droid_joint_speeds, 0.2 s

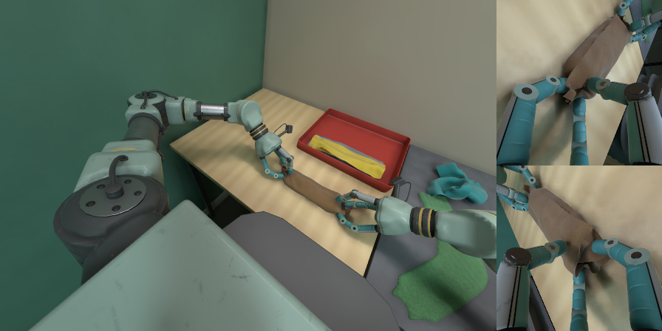R joints 68 46 -80 118 -101 51 -39, 433 -28 24, 4 77 -64, -3 -64 -77, 38, tips 0 -27 146, 23 13 147, -23 13 147. L joints 71 63 -83 108 -74 63 -81, 435 173 24, -3 -77 -64, -2 -64 77, 23, tips 0 21 145, 16 -9 144, -16 -9 144. Torso joints 250. Base. Camera 84 50 481, 49 41 -77, 64 -77 0

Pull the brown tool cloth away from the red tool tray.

[-0.01, 0.01, 0.00, -0.01, 0.01, 0.00, -0.03, 0.73, 0.000, 0.000, 0.000, 0.000, 0.000, 0.000, 0.000, 0.000, 0.000, -0.01, 0.02, 0.00, -0.01, 0.01, 0.01, -0.04, 0.81, 0.000, 0.006, 0.004, 0.007, -0.002, 0.006, -0.005, -0.002, 0.005, 0.000, 0.000, 0.000, 0.00]
